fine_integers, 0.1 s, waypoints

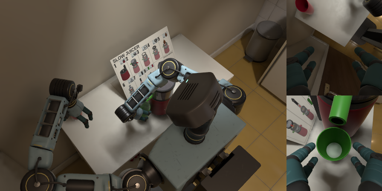R 428 -92 109, 15 -60 -79, -97 -25 0, 78, tips 19 -47 131, 19 47 131, -19 47 131, -19 -47 131. L 444 234 405, 0 -1 -100, -85 -52 1, 85, tips 18 51 131, 19 -50 131, -19 -51 131, -19 50 131. Base. Camera -85 339 1337, 40 -35 -85, -65 -76 1
42764,-9230,10897,20867,-16218,7166,7846,1858,-4748,13077,1857,4718,13082,-1857,4718,13110,-1857,-4689,13098,44425,23381,40478,27287,-15340,109,8490,1831,5065,13088,1857,-5046,13144,-1857,-5106,13132,-1857,5045,13133,0,0,0

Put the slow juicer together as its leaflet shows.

42246,-6504,12449,20853,-16214,7172,7839,1858,-4736,13076,1857,4702,13081,-1857,4757,13106,-1857,-4793,13090,47425,22194,38106,27919,-13584,1048,8543,1835,5086,13086,1857,-5083,13139,-1857,-5144,13126,-1857,5082,13128,-3,-31,-1
